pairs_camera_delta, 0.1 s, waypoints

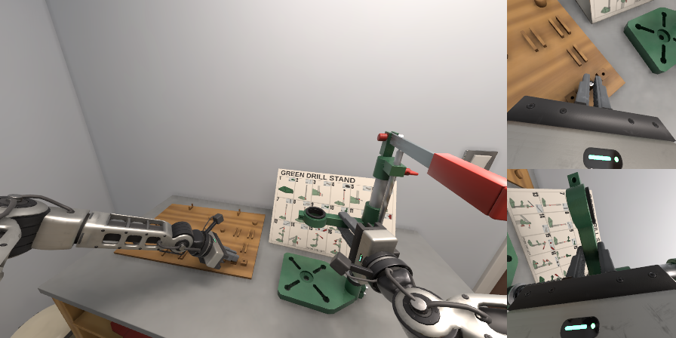R 225 133 424, -4 -35 94, -1 -94 -35, 24. L -67 293 571, 61 54 58, 51 30 -81, 9. Base. Head 22 20. Camera 510, 0 -94 -34

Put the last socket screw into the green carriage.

R: position x=-1 y=+0 z=+0 rotation rx=-0.3 ry=-0.3 rz=+0.1 grip=-23 | L: position x=+0 y=-14 z=-5 grip=-8 | base forward=+0 left=+0 turn_left=+0.0 | head pan=-0.3 tilt=+0.0
